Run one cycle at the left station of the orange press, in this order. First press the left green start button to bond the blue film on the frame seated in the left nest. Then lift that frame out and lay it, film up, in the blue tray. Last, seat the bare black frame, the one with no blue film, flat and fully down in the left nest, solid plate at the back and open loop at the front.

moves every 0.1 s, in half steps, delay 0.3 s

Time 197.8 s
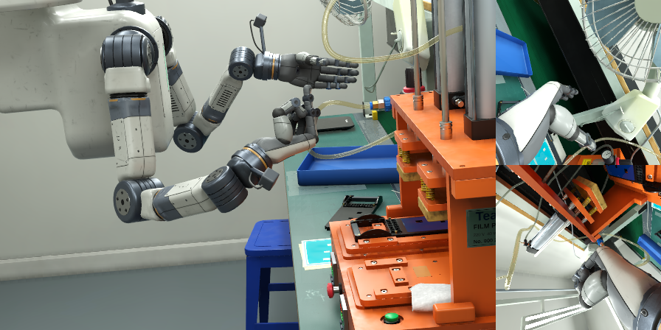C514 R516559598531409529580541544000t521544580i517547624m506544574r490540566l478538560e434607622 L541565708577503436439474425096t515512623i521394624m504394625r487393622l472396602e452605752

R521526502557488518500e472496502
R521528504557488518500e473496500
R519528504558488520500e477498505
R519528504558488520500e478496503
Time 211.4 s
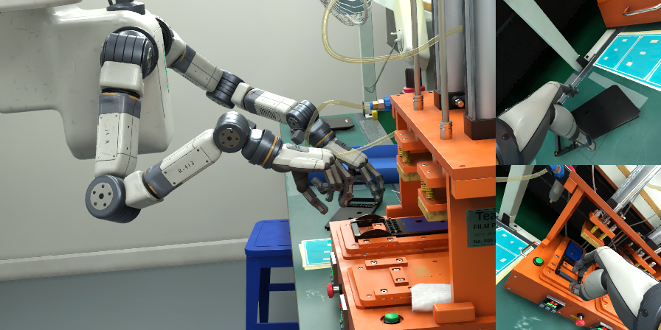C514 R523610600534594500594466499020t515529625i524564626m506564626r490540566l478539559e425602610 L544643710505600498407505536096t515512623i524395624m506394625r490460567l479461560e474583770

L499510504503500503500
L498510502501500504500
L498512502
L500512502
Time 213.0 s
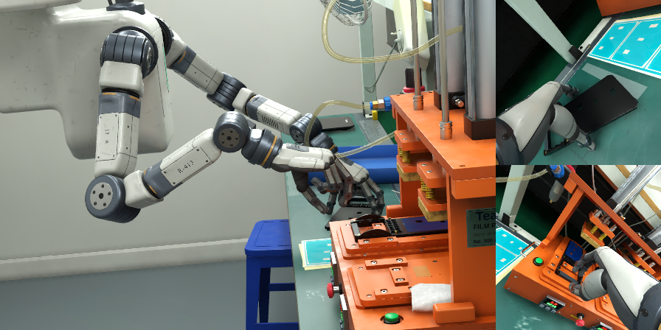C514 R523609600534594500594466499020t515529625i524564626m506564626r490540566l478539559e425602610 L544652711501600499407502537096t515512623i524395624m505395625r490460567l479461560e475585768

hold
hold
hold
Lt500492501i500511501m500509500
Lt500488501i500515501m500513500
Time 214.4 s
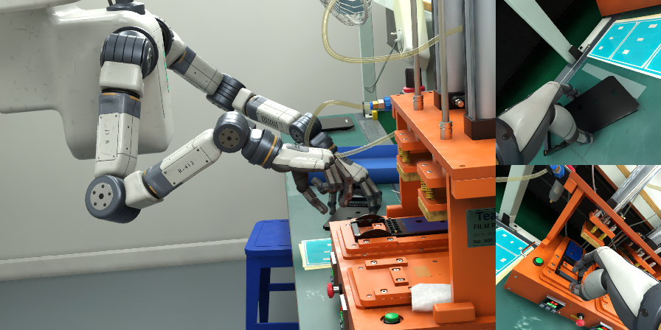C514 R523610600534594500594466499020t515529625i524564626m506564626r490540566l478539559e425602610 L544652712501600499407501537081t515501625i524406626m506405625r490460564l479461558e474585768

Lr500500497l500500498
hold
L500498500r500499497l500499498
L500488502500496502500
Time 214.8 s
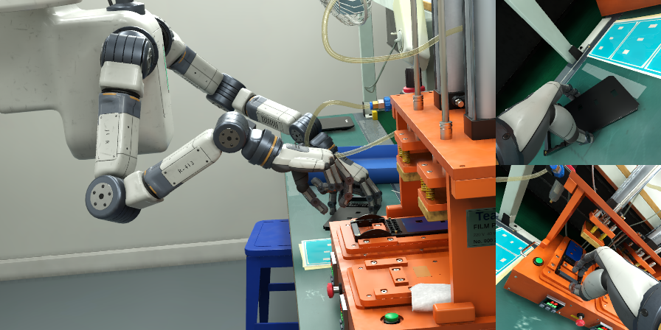C514 R523610600534594500594466499020t515529625i524564626m506564626r490540566l478539559e425602610 L544652712501600499407501537081t515501625i524406626m506405625r490460560l479460555e474585768

L500480502500490500500
L501484504500478500500r499499499l500499499
L499494506500466500500
L500498508500456500500
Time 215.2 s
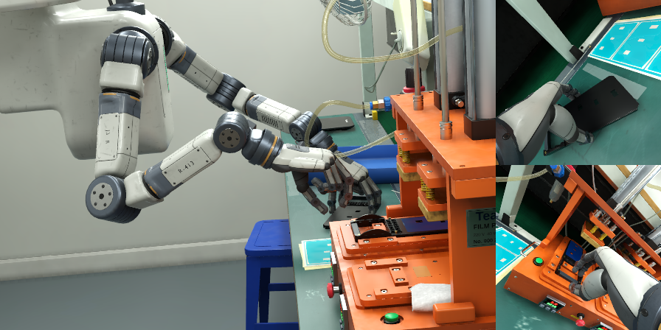C514 R523610600534594500594466499020t515529625i524564626m506564626r490540566l478539559e425602610 L544650712500600499406500535081t515501625i524406626m506405625r491460557l479459552e474585768

L500500508500450500500r500498499l500499499
L498502509500448500500
L498500509500448500500
L500498508500450500500
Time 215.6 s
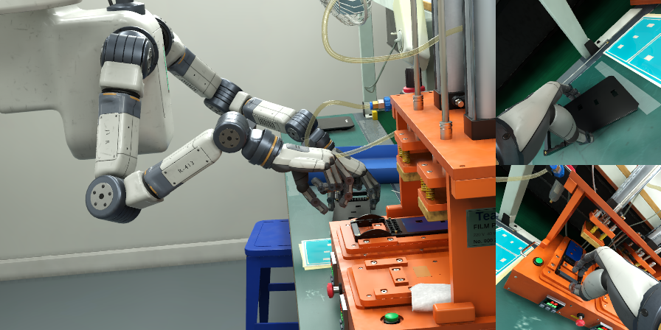C514 R523610600534594500594466499020t515529625i524564626m506564626r490540566l478539559e425602610 L543649713500600499400501509081t515501625i524406626m506405625r490459557l478459552e473588766

L500500510502450500500
L500500510502448500500
L498500509500450500500e510508463
L498500509500450500500e512506462
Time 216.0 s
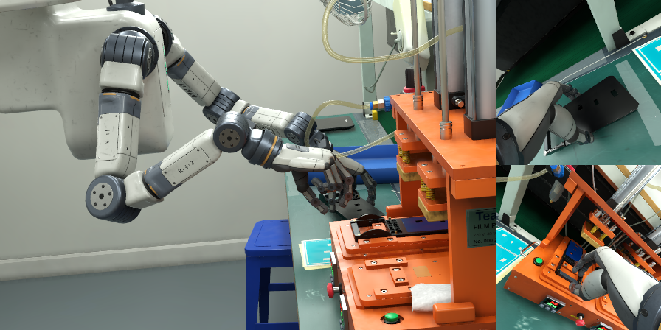C514 R523610600534594500594466499020t515529625i524564626m506564626r490540566l478539559e425602610 L543649715501600499405500470081t515501625i524406626m506405625r490457556l478458551e472593759

L500500510502450500500e513506458
L500500508500450500500e515504456
L500500508500450500500
L498500511500448500500
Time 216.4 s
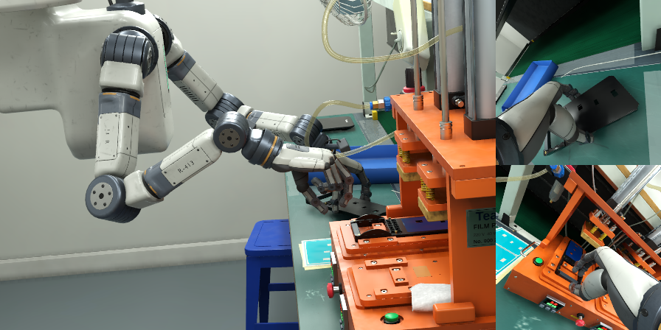C514 R523610600534594500594466499020t515529625i524564626m506564626r490540566l478539559e425602610 L543649718501600500423500436081t515501625i524406626m506405625r490457556l478458551e473595751

L498500511502448500500
L500498510502450500500
L500498508500450500500
L500500508500452500500
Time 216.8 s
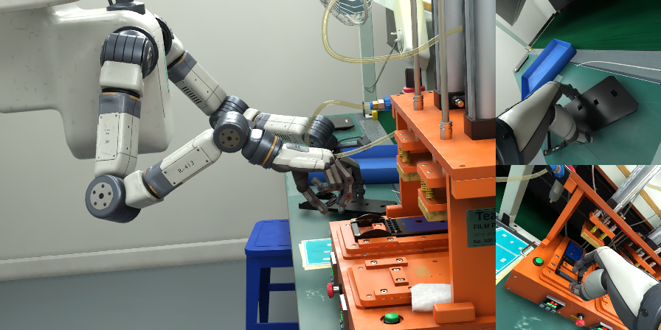C514 R523610600534594500594466499020t515529625i524564626m506564626r490540566l478539559e425602610 L543649720501600500453500412081t515501625i524406626m506405625r490457556l478458551e476596742

L500500508500456500500
L499502506500466500500
L499506504500478500500
L500514502500488500500
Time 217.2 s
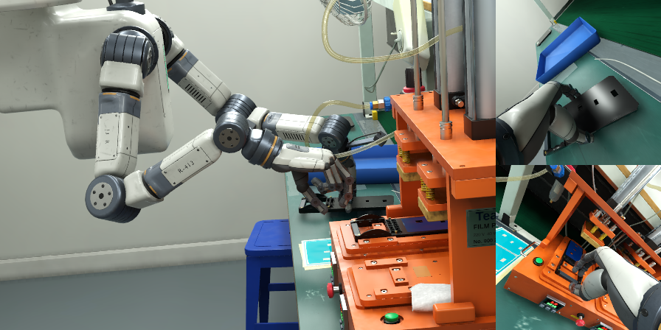C514 R523610600534594500594466499020t515529625i524564626m506564626r490540566l478539559e425602610 L543649722501600500489500401081t515501625i524406626m506405625r490457556l478458551e481593732

L500518502t500485501i499509501m500506500
L500512500t500497500i500502500m500501500
Lt500502500i500498500m500498500
Lt500503500i500496500m500496500
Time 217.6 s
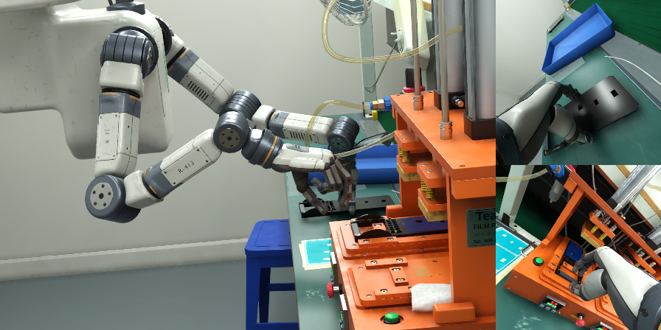C514 R523610600534594500594466499020t515529625i524564626m506564626r490540566l478539559e425602610 L543651723500600500504500400081t515501625i524406626m506405625r490457556l478458551e483591727

Lt500505500i500494500m500492500r500500501l500501501
Lt500508499i500491499m500489500r500502504l501502503
Lm500493500r500501503l501502506
Lr500502506l500501503
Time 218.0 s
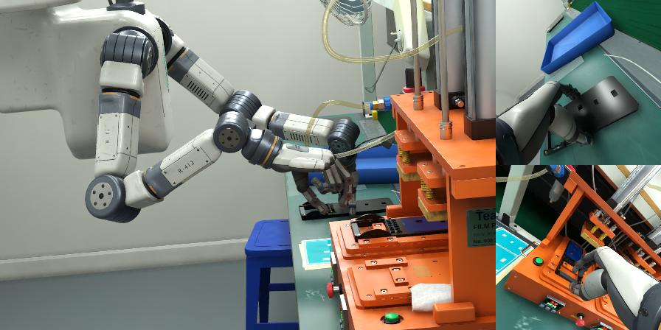C514 R523610600534594500594466499020t515529625i524564626m506564626r490540566l478539559e425602610 L543652723501600500504500400088t515505625i524402626m506402625r490457556l478458551e483590727

Ll500500502
Lt500501500r500500504l500500502
Lr500500502
Lr500500502
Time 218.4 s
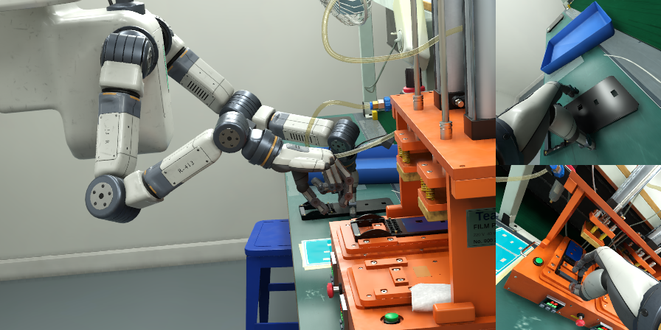C514 R523610600534594500594466499020t515529625i524564626m506564626r490540566l478539559e425602610 L543652723501600500503500400096t515511623i524394624m506393626r490459561l478460556e483590727

Lr500500502l500500501
hold
Lr500500501l501500501
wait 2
L500472500l500501501
L501446504
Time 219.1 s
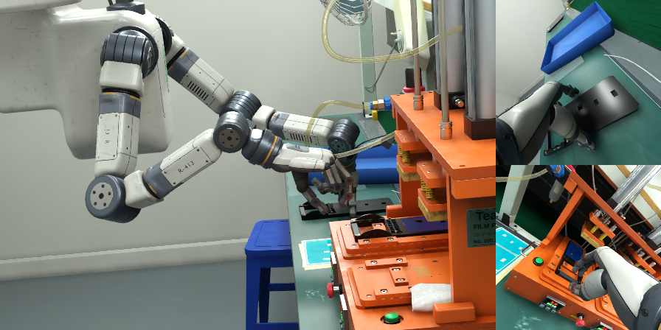C514 R523610600534594500594466499020t515529625i524564626m506564626r490540566l478539559e425602610 L543652723501600500503500400096t515512623i524394624m506393626r490460566l478460558e483590727

L498438521499506496500
L496440540496512493500e483514569
L489452564495518489500e467518593
L484464583495524485500e452516607
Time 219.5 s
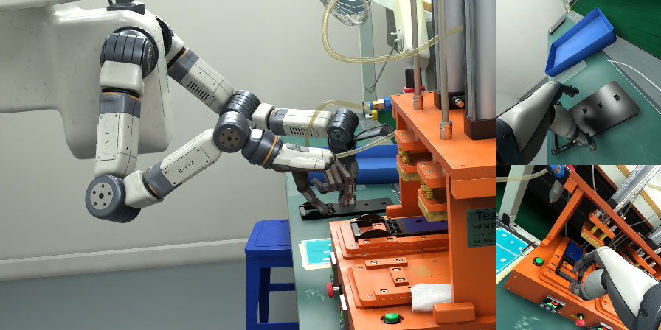C514 R523610600534594500594466499020t515529625i524564626m506564626r490540566l478539559e425602610 L543644724501600500503500400096t515512623i524394624m506393626r490460566l479461559e483591729

L477464589497524484500
L470456586499524484500
L464450580499524488500
L460446578502524489500
